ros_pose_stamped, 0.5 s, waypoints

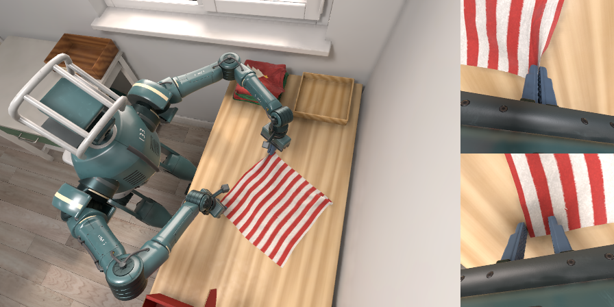R 377 5 15, 10 24 -97, 94 -35 1, 34. L 483 285 47, -11 -23 -97, -92 38 1, 2. Base. Camera 661 -157 1045, -30 33 -89, 90 42 -14
right_pose: {position: {x: 0.3774, y: 0.0050, z: 0.0149}, orientation: {x: -0.813, y: -0.567, z: -0.111, w: 0.068}}
right_gripper: {position: 0.0344}
left_pose: {position: {x: 0.4829, y: 0.2848, z: 0.0473}, orientation: {x: 0.551, y: -0.824, z: 0.066, w: 0.109}}
left_gripper: {position: 0.0019}
base: {forward: 0.0000, left: 0.0000, turn_left: 0.000}

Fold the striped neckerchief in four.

right_pose: {position: {x: 0.3828, y: 0.0030, z: 0.0119}, orientation: {x: -0.814, y: -0.567, z: -0.109, w: 0.070}}
right_gripper: {position: 0.0233}
left_pose: {position: {x: 0.4832, y: 0.2849, z: 0.0471}, orientation: {x: 0.551, y: -0.825, z: 0.066, w: 0.109}}
left_gripper: {position: 0.0000}
